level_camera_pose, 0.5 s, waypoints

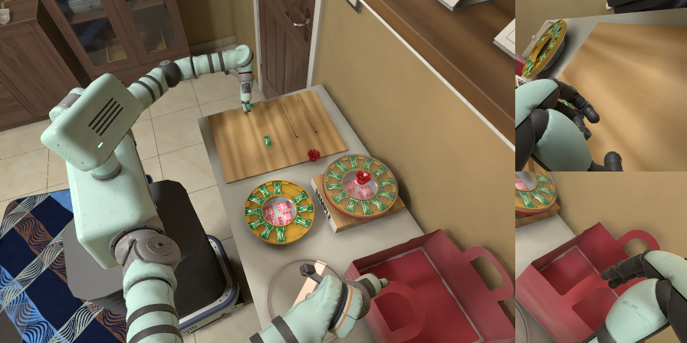R 176 696 140, 0 100 0, 90 0 43, 81, tips 13 -10 103, 18 89 104, 3 90 105. L -92 905 893, 0 100 -3, -8 3 100, 22, tips 13 -15 91, 13 -64 91, 5 -37 62. Base. Camera 955, -4 84 55, 100 5 0
R544674285500600500590500543081t500500500i500500500m500500500 L477726473500600497492503600022t500500500i500500500m500500500 B500500500

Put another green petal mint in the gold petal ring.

L476729486500600498487502599023i500499500
